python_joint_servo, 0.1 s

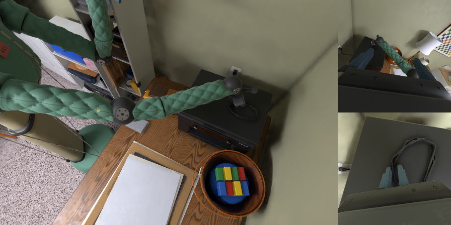R joints 65 19 -40 33 -144 58 22, 1171 -420 296, 52 -9 -85, -27 -96 -6, 18. L joints 46 -11 -14 123 -144 98 11, 716 -96 781, 54 -78 -32, -74 -62 25, 110. Torso joints 945. Camera 668 -797 1121, 11 47 -88, 96 -29 -4
right.servo_j([1.131, 0.337, -0.706, 0.570, -2.518, 1.004, 0.382])
right.gripper.move(0.018)
left.servo_j([0.795, -0.190, -0.252, 2.148, -2.508, 1.713, 0.191])
left.gripper.move(0.110)
torso.move(0.945)

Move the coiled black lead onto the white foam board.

right.servo_j([1.134, 0.330, -0.701, 0.555, -2.509, 0.995, 0.372])
right.gripper.move(0.000)
left.servo_j([0.795, -0.190, -0.251, 2.150, -2.506, 1.714, 0.192])
